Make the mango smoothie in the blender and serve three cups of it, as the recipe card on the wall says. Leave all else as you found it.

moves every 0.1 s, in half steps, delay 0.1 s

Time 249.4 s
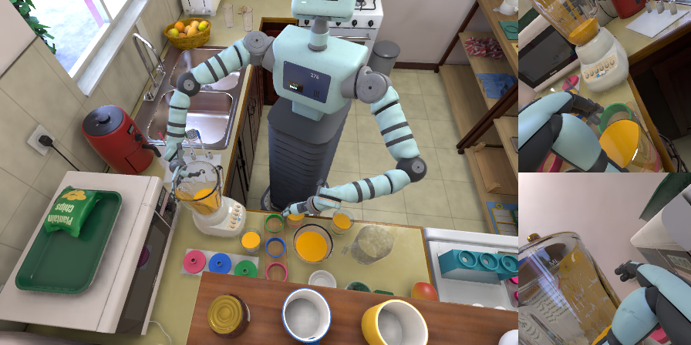C559 R427721373587496451451486414080t513469589i518610590m503610591e423680463 L523752358496599516598501518081t513514602i518409603m503419605e618700374

Lt500490503i500506502m500501500
Lt500483505i500509503m500503500
Lt500478505i500511503m500506500
Lm500505500
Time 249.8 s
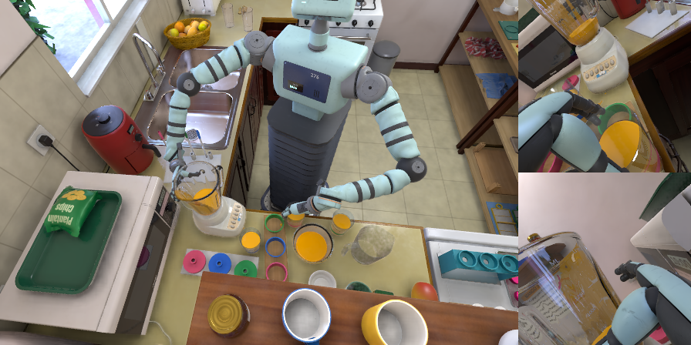C559 R427721373587496451451486414080t513469589i518610590m503610591e423680463 L523752358496599516598501518081t513513603i518412605m503420605e618700374

Lt500481504m500506500
hold
hold
hold
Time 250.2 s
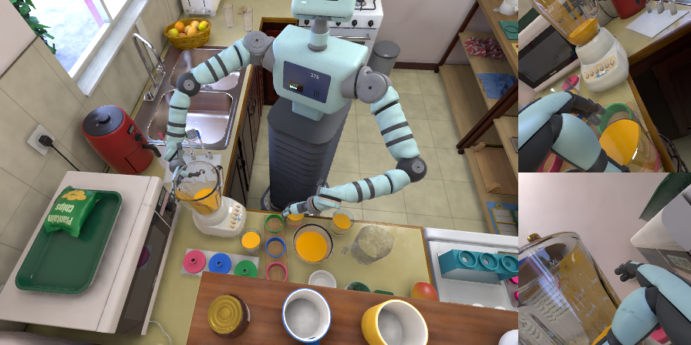C559 R427721373587496451451486414080t513469589i518610590m503610591e423680463 L523752358496599516598501518081t513510603i518412605m503420605e618700374

hold
hold
hold
L500490502
